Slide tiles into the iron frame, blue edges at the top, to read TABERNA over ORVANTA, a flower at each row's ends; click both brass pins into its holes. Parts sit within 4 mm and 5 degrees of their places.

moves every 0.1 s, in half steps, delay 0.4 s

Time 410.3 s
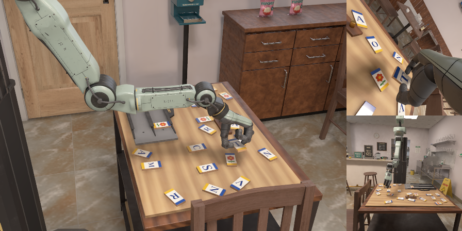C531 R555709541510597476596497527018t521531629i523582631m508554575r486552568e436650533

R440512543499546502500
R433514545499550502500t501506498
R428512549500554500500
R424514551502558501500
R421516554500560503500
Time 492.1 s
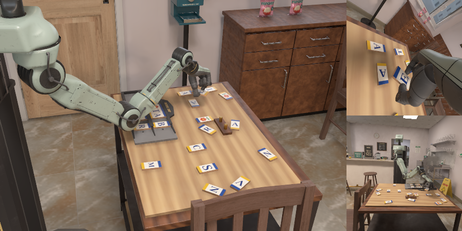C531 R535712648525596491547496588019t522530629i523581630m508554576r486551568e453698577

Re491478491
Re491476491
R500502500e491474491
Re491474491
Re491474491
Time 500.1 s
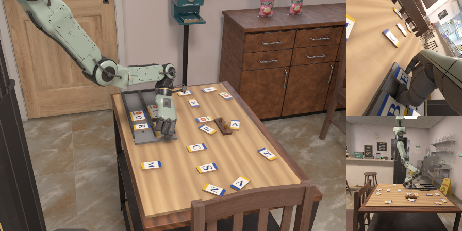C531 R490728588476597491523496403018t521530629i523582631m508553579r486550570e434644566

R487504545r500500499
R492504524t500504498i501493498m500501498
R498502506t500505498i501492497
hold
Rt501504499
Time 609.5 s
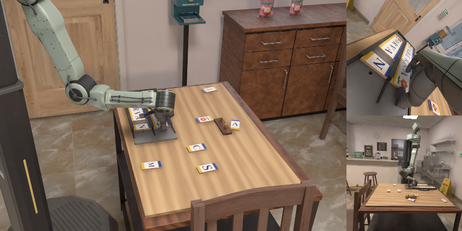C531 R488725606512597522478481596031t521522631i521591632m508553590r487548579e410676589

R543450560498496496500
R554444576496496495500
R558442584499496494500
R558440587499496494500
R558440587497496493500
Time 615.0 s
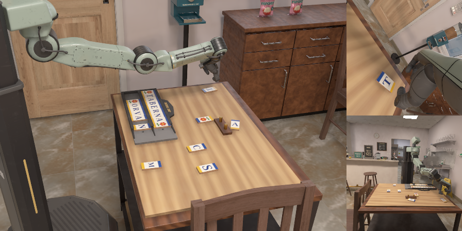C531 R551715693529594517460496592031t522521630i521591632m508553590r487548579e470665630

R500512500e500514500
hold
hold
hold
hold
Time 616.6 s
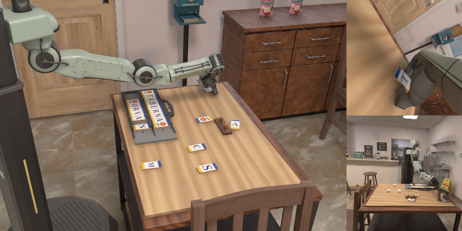C531 R550731692530594517460496592031t521522629i521591632m508553590r487548579e469677629

Rt501505499i501495498
Ri501495499
Ri501495500
Rt501504501
Ri500495501
Ri500495501
Rt502503500
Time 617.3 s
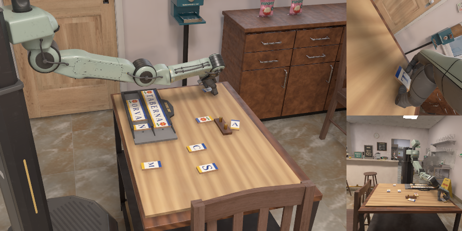C531 R551732692530594517460496592025t521526628i522588630m508553590r487548579e469677629

Ri501495500
Rt501500500i500498499
Rt501502499i501496498m500500497r500501498
Rt501505499i501494498m500499496r500500496
R500506500i501493498
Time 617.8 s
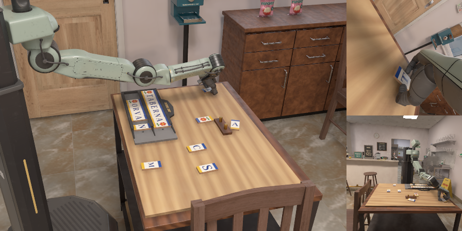C531 R550731692530594518460496592020t521529628i523583630m508553590r487548579e469677629

R500494500t501505499i501492498m500500496r500500497
R500484500t501506499m500500496r500500497
R500474500t501505499i501494499m500500496r500500497
R497460498500504500500t500503499i500496500m500500496r500501497
R493442493500508500500t500502499i500497500m500500496r500501497
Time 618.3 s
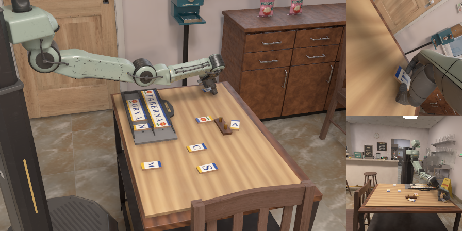C531 R551731692530594517460496592018t521530628i523582630m508552586r487548576e469677630

R491438486500512500500i501497499m500501497
R486448478500518500500t500503498i501495498m500501498r500501498
R483456476500520500500t500504498m500501498r500501498
R483458476499520502500t500505498i501494498m500501498r500501498
R482456474499524502500t500506498i501493497r500501498
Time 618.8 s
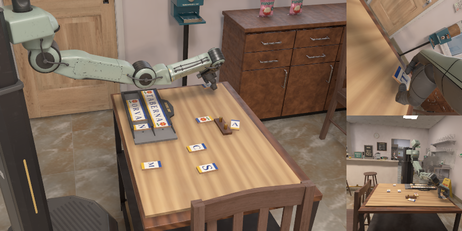C531 R550720691531594516464496593018t522530629i523582631m508552579r486549571e467682629

R476450468500528500500
R472448460500532500500t500507497i501491497m500500499r500501499
R474450464500530500500
R480460473499524502500
R490476483499516502500
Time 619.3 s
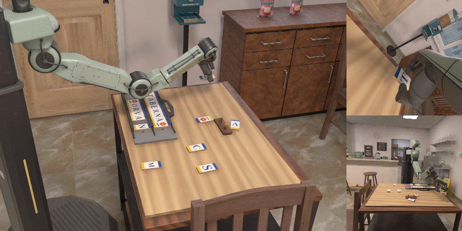C531 R545708683533594509484496599018t522530629i523581630m508554576r486551568e462694626

R497490493
hold
hold
hold
hold
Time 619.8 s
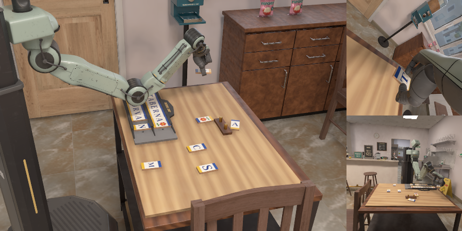C531 R540697675535594502507496600018t522530629i523581631m508554576r486552567e460698625

hold
Re498498499
Re496496499
Re494494498
R498502499e494494498
Re492494497
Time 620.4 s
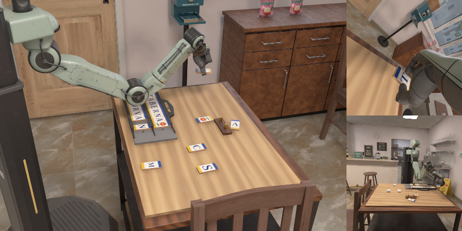C531 R540697675534594501506496600018t522530629i523581631m508554576r486552567e460697625

Re492492497
Re492490497
Re491488499
Re490486497
Re490486497
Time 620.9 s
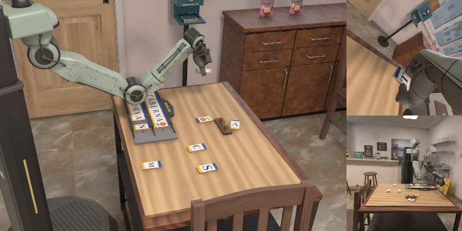C531 R540697675534594501506496600018t522530629i523581631m508554576r486552567e458696624

Re490484497
Re488484496
Re488482496
Re488480496
Re486478495
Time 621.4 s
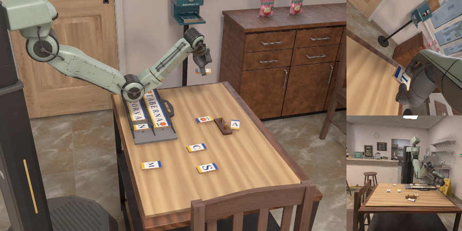C531 R540697675534594501506496600018t522530629i523581631m508554576r486552567e456692623

R500502500e485478497
Re486478495
Re486478495
Re488476496
Re488476496
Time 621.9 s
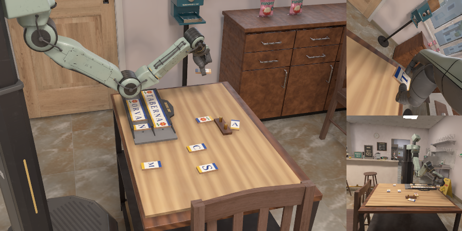C531 R540697675535594501506496600018t522530629i523581631m508554576r486552567e452686622

Re488476496
Re488474496
Re488472496
Re488472496
Re488472496
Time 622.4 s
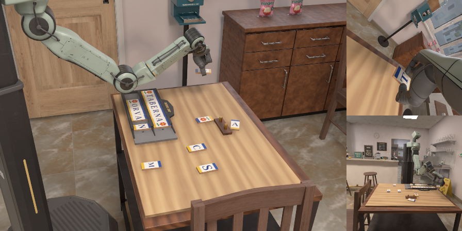C531 R540697675534594501506496600018t522530629i523581631m508554576r486552567e448679621

Re490472497
Re490472497
Re490472497
Re491470499
Re491470499
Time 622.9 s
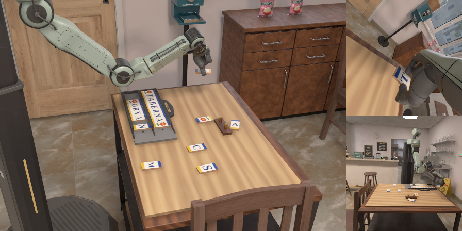C531 R540697675534594501506496600018t522530629i523581631m508554576r486552567e445671620

Re491470499
Re492468497
Re492466497
Re494466498
R499498502e494466498
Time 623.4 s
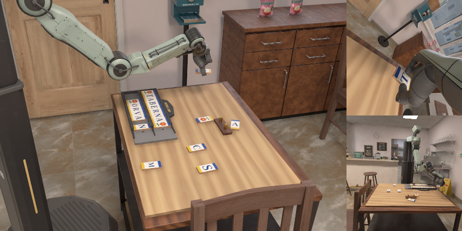C531 R540697675534594501506496600018t522530629i523581631m508554576r486552567e443664620

Re494466498
R500498500e496464499
Re497464498
Re497468498
Re498474499
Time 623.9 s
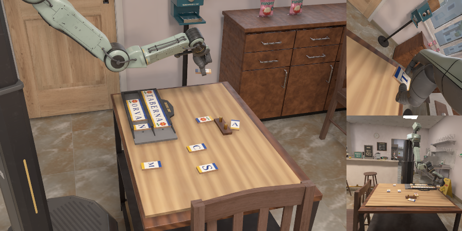C531 R540697676534594501506496600018t522530629i523581631m508554576r486552567e441653619

Re498476499
Re498478499
Re498480499
Re500484500
Re500486500
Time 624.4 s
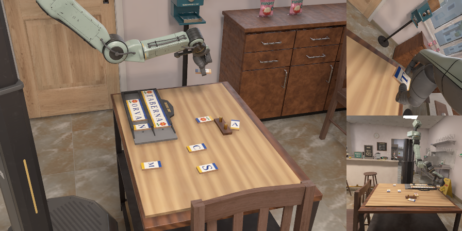C531 R540697675534594501506496600018t522530629i523581631m508554576r486552567e441646619

R500496500
Re500490500
hold
hold
hold
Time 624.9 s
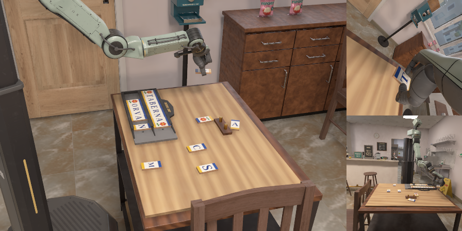C531 R540697675534594501506496600018t522530629i523581631m508554576r486552567e441640619

hold
R493502490500508500500
R484504478500518500500
R471508462500534500500t499507497
R463512446500548500500
R455516436500554500500
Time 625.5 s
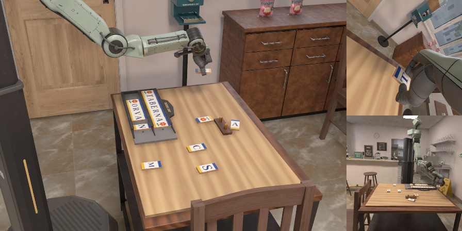C531 R540697675535594501507496600018t522530629i523581631m508554576r486552567e439640618

R453516432500558500500
R452518430500560500500
R452518430498560499500
R452518430497560500500
R452518430497560500500
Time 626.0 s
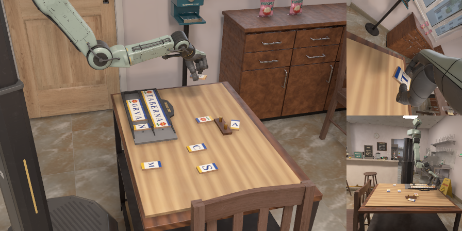C531 R530700661532594488545496589018t520530629i523581631m508554576r486552567e418654612

R453518432497560500500
R452518430497560500500
R452518430497560500500
R452518430497560500500
R453518429497560500500
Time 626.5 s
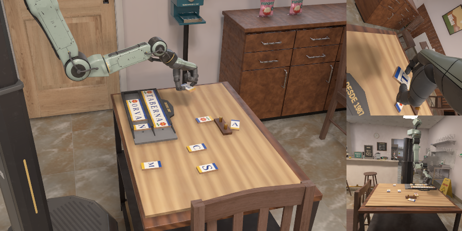C531 R516706641520594473586496550018t520530629i523581631m508554576r486552567e399661608

R453518429497560500500
R452518430499560502500
R452518430499562502500
R453518429497562500500
R453518429496560502500
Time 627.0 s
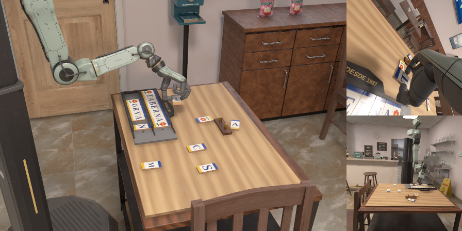C531 R503710623504594467600496501018t520530629i523581631m508554576r486552567e391663606

R452518430498560503500
R452518430499560502500
R452518430499560502500
R452518430498560503500
R453520432498558503500
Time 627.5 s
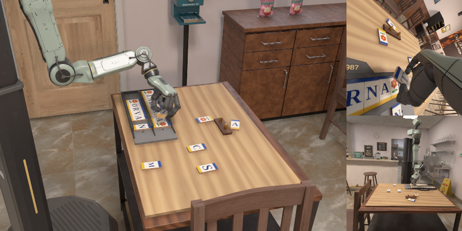C531 R488715602484594471581496442018t520530629i523581631m508554576r486552567e389663604

R458520438499554502500
R468516455499540502500
R479512470499526502500
R491506486499514502500
Rt501505498i501493498
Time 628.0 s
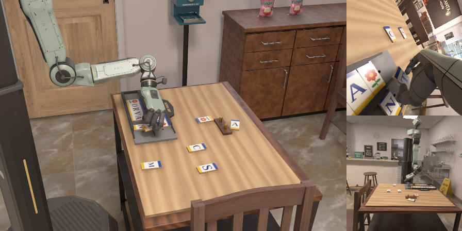C531 R474721584470594484538496408018t520530629i523581631m508554576r486552567e392663602

R500498500t501504498i501494498
Rt501503499i501495499m500500501r500500501
R500502500m500500502
R500514500r500499502
R502522501498500499500m500500502
